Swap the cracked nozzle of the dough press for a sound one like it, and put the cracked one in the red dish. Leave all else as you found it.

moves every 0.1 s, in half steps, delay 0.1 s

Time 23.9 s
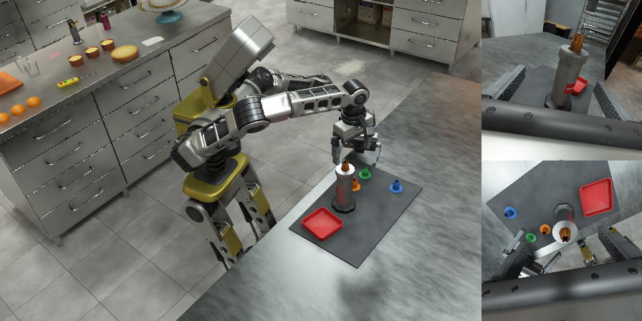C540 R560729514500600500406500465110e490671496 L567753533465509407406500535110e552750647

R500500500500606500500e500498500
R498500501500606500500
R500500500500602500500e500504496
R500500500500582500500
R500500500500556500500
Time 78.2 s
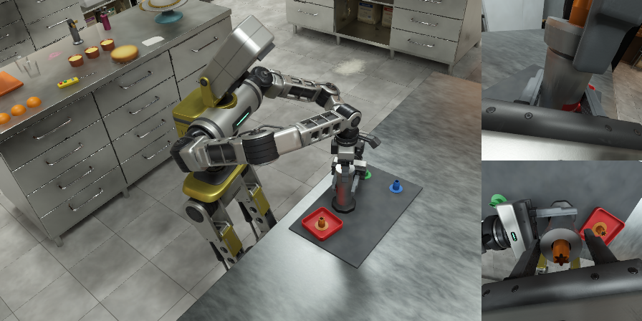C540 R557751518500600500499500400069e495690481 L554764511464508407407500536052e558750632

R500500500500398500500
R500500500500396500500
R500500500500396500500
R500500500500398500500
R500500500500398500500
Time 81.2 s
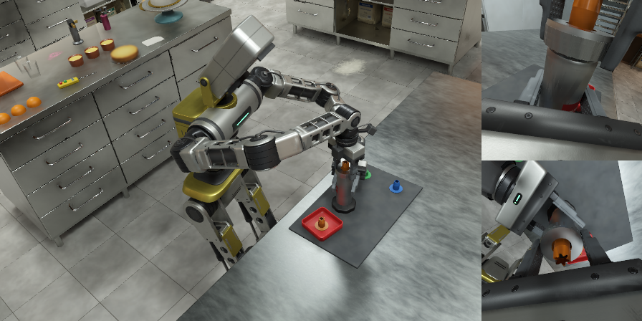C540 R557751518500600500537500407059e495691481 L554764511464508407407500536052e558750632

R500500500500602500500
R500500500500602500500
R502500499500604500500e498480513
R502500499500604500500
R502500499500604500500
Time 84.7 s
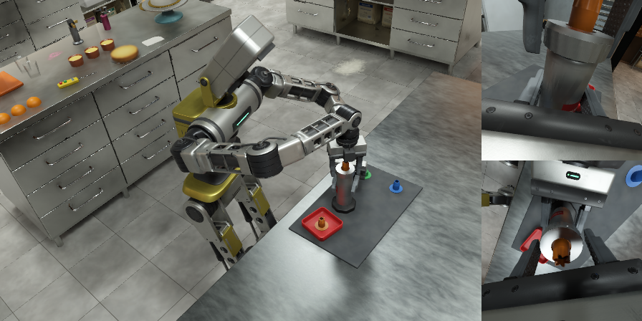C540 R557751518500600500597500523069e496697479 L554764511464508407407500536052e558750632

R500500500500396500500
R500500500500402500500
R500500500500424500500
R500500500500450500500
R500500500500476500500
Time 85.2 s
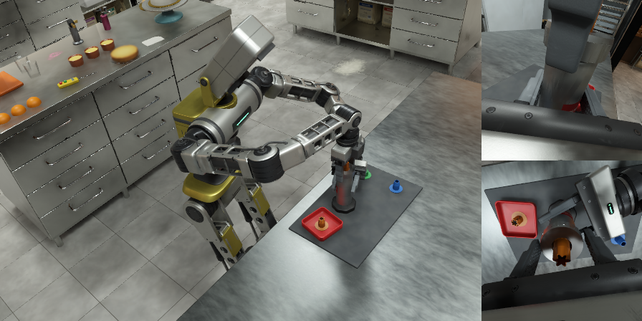C540 R557751518500600500554500584069e496700478 L554764511464508407407500536052e558750632

hold
hold
R500500500500544500460
R500500500500588500460
R498500501500604500460e497482504
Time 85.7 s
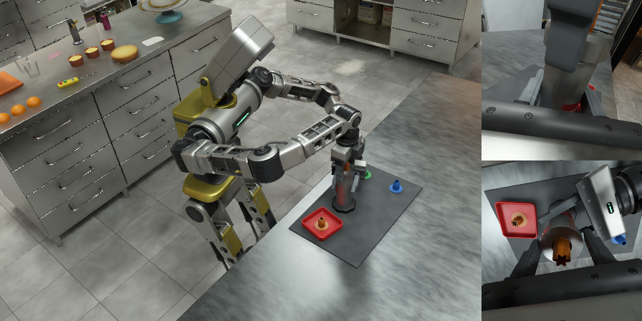C540 R557751518500600500575500566059e496699478 L554764511464508407407500536052e558750632

R498500501500606500490
R500500500500606500490
R500500500500606500490
R500500500500606500500
R500500500500606500500
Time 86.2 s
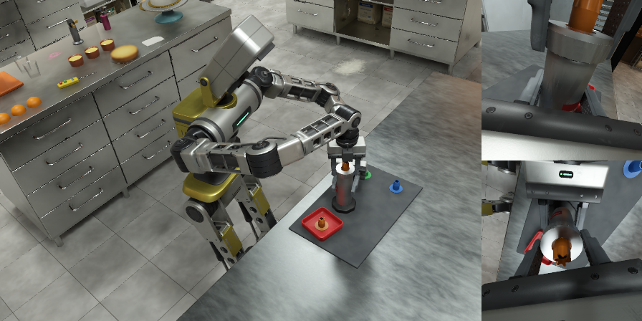C540 R557751518500600500597500474059e496695479 L554764511464508407407500536052e558750632

R501500502500606500500e498482508
R501500502500606500500
R501500502500606500500
R502500499500608500500
R502500499500608500500
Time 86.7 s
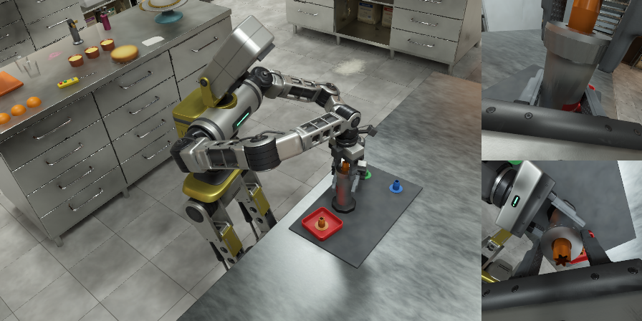C540 R556751518500600500531500405059e495691481 L554764511464508407407500536052e558751632

R502502499500606500500e497478511
R502502499500606500500
R502502499500606500500
R502502499500606500500
R502502499500606500500
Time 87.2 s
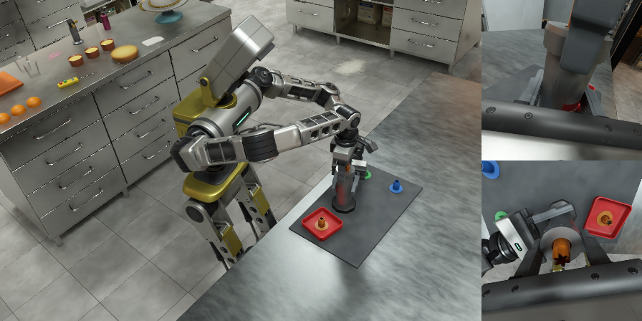C540 R556751518500600500438500421059e494686483 L554764511464508407407500536052e558750632

R502500499500606500500
R501500497500608500500
R501500497500608500500
R501500497500604500500
R501500497500590500500
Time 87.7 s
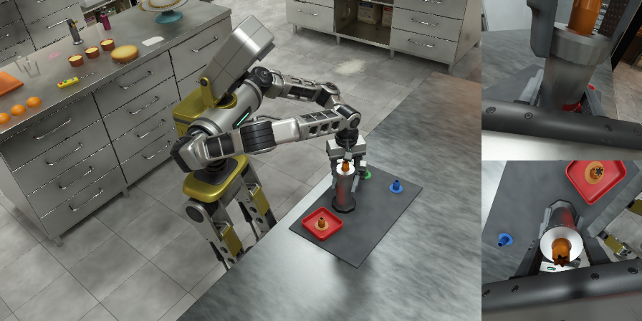C540 R557752518500600500400500508059e493681487 L554764511464509407407500536052e558750632

R501500497500572500500e498482517
R501500497498556501500
R500500500498546501500
R501500502500530500500
R502500499
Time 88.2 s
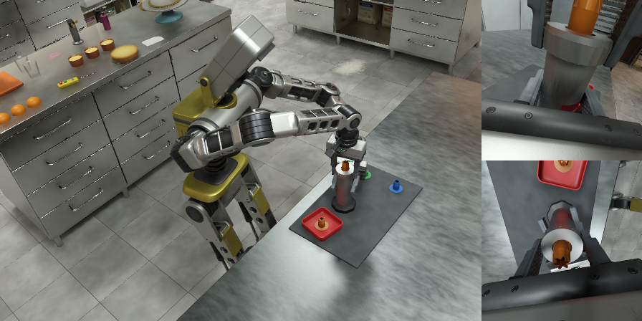C540 R556752518500600500414500552058e493678490 L554764511463508408407500537052e558750631

hold
hold
R502500499500504500529
hold
hold
hold
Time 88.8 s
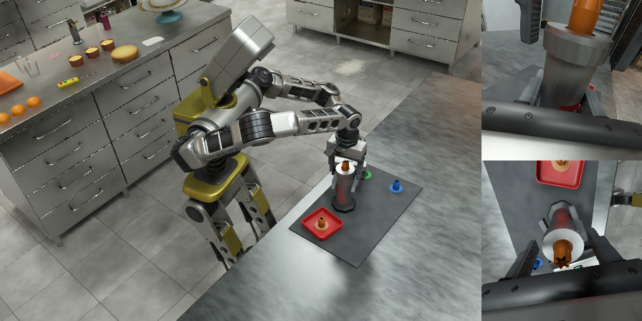C540 R557752518500600500416499554087e493678490 L554764511464508407407500536051e558750632

R500494500 L500500500502500499537
R500484500
R497468499500498500500 L504500507500500500500
R495448498 L507500517
R486434492500494500500 L513494536
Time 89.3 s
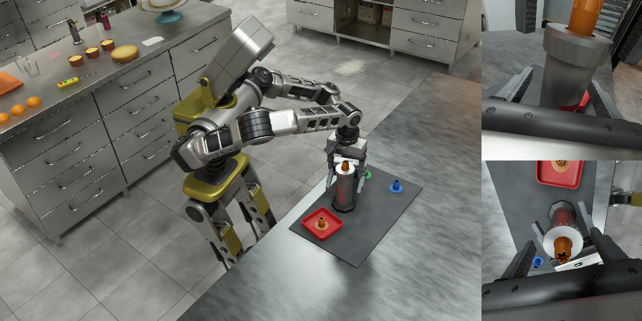C540 R556747518499600500415499553087e491676490 L554764512464509407407500536088e558750633

R471430482500490500500 L521488557
R457434472500484500500 L529482576
R441444464500478500500 L533472587
R436454460500476500500 L532464585
R439462461500478500500 L530462577
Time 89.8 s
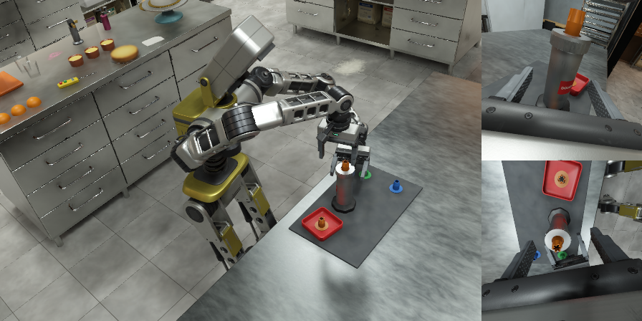C540 R546730511500600500409500541087e478668482 L561759530465509407406500535088e554744649

R453474469500484500500 L522466561
R469484481501488502500 L516476541
R482490489 L508486523
hold
hold
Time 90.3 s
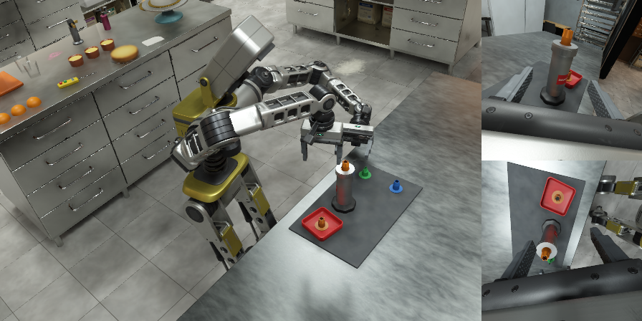C540 R536724505500600501405500530087e470666476 L566753542465509407407500536088e551739656

hold
hold
hold
hold
hold
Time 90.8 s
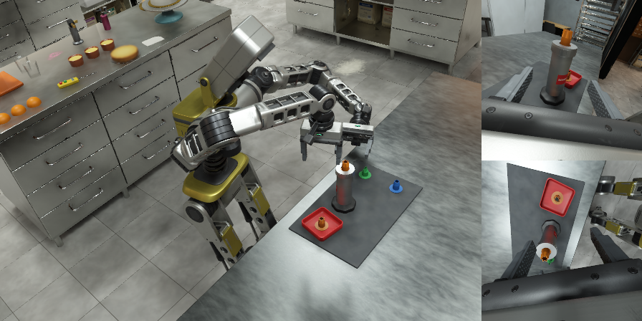C540 R536724505500600501405499530087e470666476 L566753542464509407407500536088e551739656

hold
hold
hold
hold
hold
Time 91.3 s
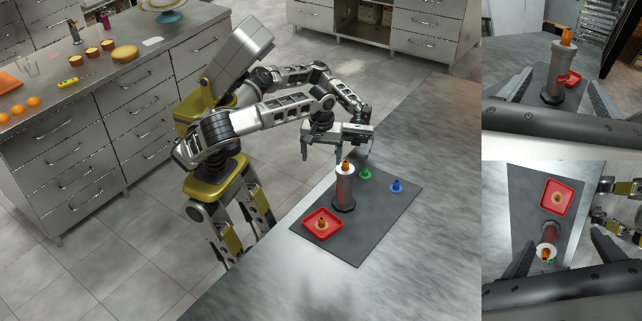C540 R536724505500600501405499530087e470666476 L566753542464509407407500536088e551739656

done
